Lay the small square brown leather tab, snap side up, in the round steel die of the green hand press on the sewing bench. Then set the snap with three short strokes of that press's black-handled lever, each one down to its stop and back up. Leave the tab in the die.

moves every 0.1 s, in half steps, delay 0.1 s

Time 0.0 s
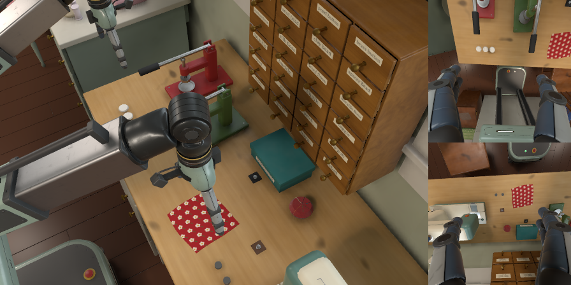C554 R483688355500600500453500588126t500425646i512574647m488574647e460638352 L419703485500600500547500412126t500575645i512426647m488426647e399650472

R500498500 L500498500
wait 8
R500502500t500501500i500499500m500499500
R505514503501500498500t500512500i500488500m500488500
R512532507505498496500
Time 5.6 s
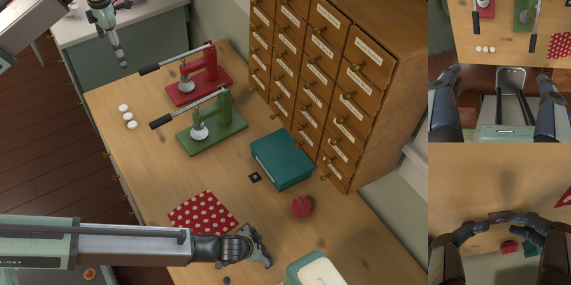C554 R518800377536585539446485583029t500476629i512523630m488522630e472740351 L419703485500600500547500412126t500575645i512426647m488426647e399650472

hold
Rt500498500i500500501m500500501
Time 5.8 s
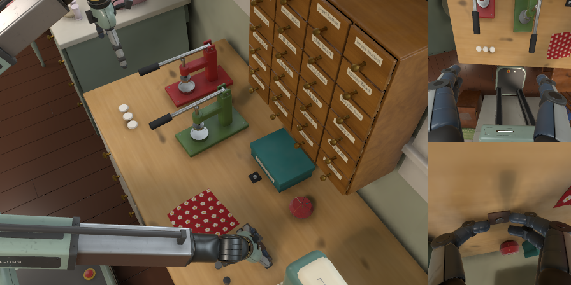C554 R518800377536585539446485583027t500477629i512522630m488519630e472740351 L419703485500600500547500412126t500575645i512426647m488426647e399650472

Rt500500499i500499499m500500499
Rt500501499i500498499m500499499
hold
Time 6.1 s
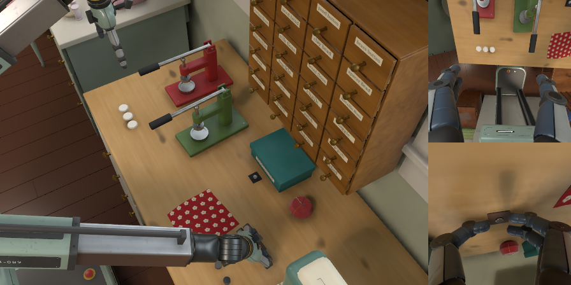C554 R518800377536585539446485583027t500476628i512522630m488519630e472740351 L419703485500600500547500412126t500575645i512426647m488426647e399650472

R498502499t500503500i500497500m500498499
R498498499i500496500
R498488499
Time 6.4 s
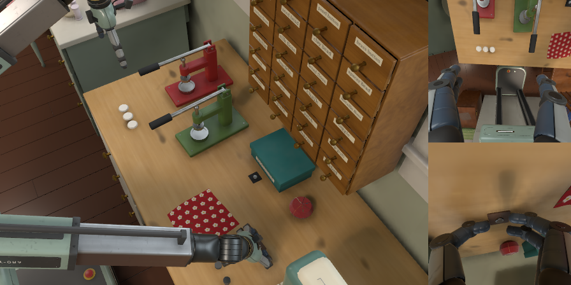C554 R518800377536585539446485583026t500477629i512522630m488517629e472740351 L419703485500600500547500412126t500575645i512426647m488426647e399650472

R500472500
R494458511500498500500m500499500
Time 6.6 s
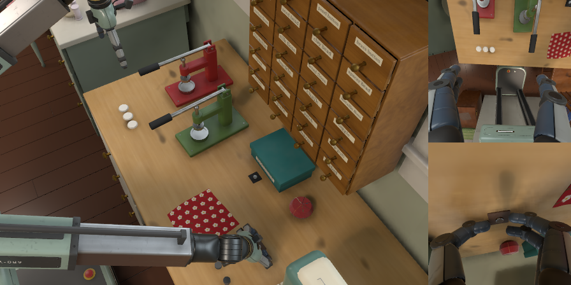C554 R518799377536585539446485583025t500477629i512522631m488517629e472738351 L419703485500600500547500412126t500575645i512426647m488426647e399650472

R483450527500496500500t500502500m500500501
R467452548500492500500
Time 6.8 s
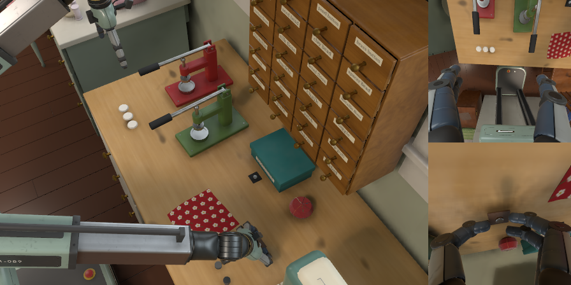C554 R517795379536585539445485582025t500477629i512521631m488517629e471735352 L419703485500600500547500412126t500575645i512426647m488426647e399650472

R456458565500490500500
R448464579500488500500
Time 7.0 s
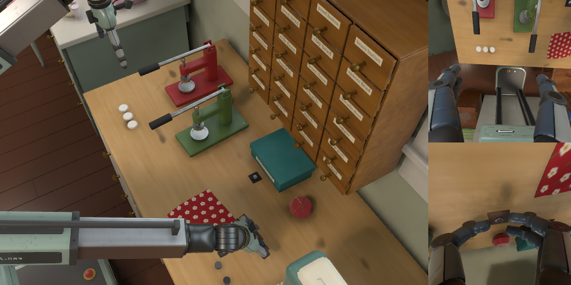C554 R513791384534585540443485581025t500477630i512521631m488517630e468731356 L419703485500600500547500412126t500575645i512426647m488426647e399650472

R444466588500488500500
R441468593500486500500
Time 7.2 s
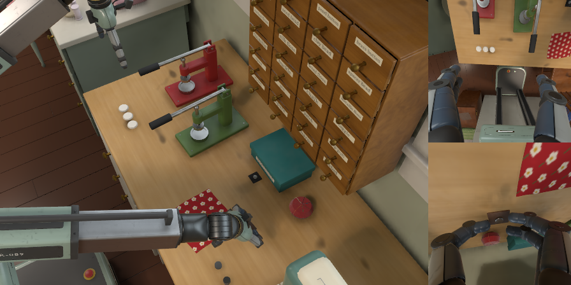C554 R508788392533585541440485579025t500477630i512521631m488517630e464729362 L419703485500600500547500412126t500575645i512426647m488426647e399650472

R437472596500486500500
R435476599500486500500
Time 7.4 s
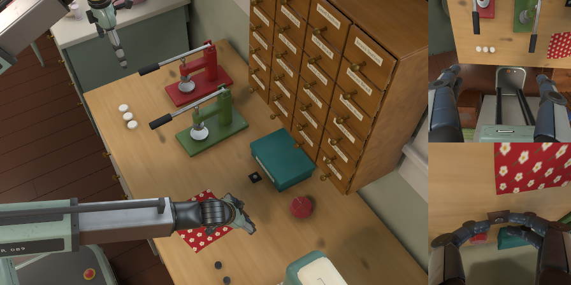C554 R504786398532585542438485577025t500477630i512521631m488517630e462728365 L419703485500600500547500412126t500575645i512426647m488426647e399650472

R433478603502486501500
R432482606502486501500
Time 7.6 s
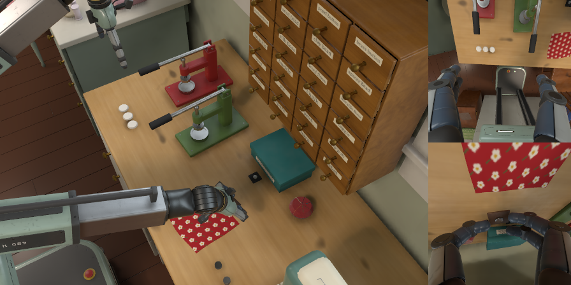C554 R497784409530585544434485573025t500477630i512521631m488517630e456725375 L419703485500600500547500412126t500575645i512426647m488426647e399650472

R429488607502486501500
R428494609500486500500
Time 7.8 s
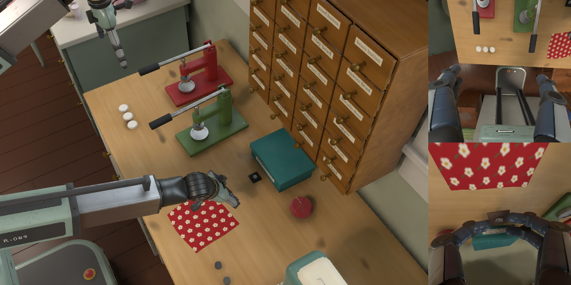C554 R490783419527585545431485570025t500477630i512521631m488517630e451724382 L419703485500600500547500412126t500575645i512426647m488426647e399650472

R428498609500486500500
R428502609500486500500
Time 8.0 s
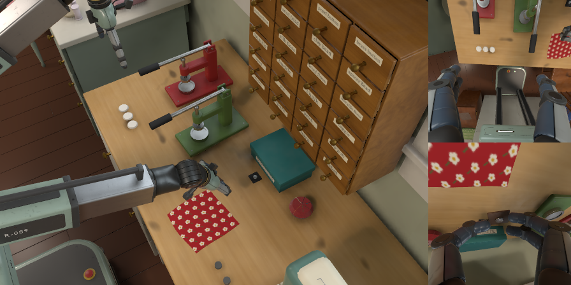C554 R484782429526585546428485568025t500477630i512521631m488517630e447724390 L419703485500600500547500412126t500575645i512426647m488426647e399650472

R427506606500486500500
R429508603502486501500
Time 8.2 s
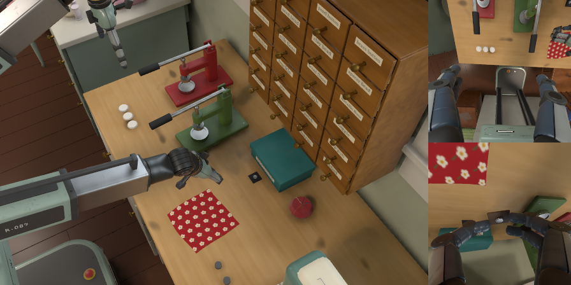C554 R478783438524585547425485565025t500477630i512521631m488517630e442724397 L419703485500600500547500412126t500575645i512426647m488426647e399650472

R434510598502486501500
R437510591502488501500
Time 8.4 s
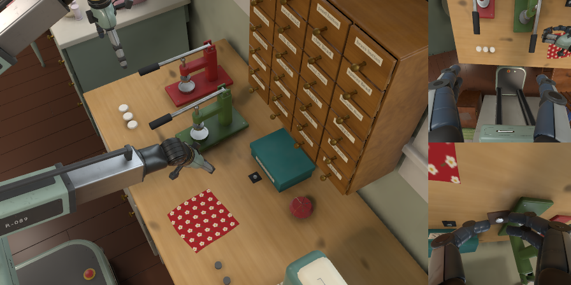C554 R472784447522585548422485561025t500477630i512521631m488517630e439725404 L419703485500600500547500412126t500575645i512426647m488426647e399650472

R441512584500488500500
R451510571500490500500
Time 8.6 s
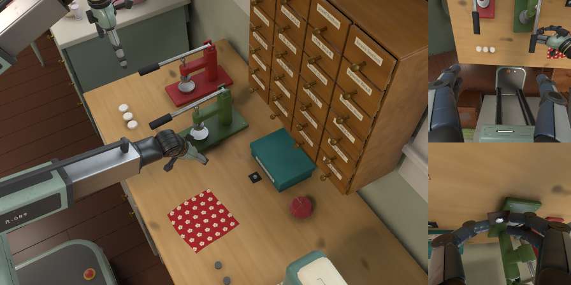C554 R466785455520585549420485559025t500477630i512521631m488517630e435726410 L419703485500600500547500412126t500575645i512426647m488426647e399650472

R463508553500492500500
R478504533
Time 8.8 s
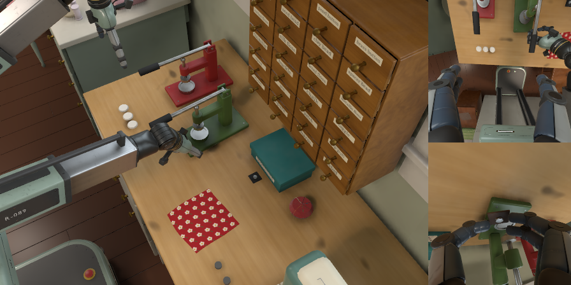C554 R462786461519585549419485556025t500477630i512521631m488517630e433727415 L419703485500600500547500412126t500575645i512426647m488426647e399650472

hold
hold
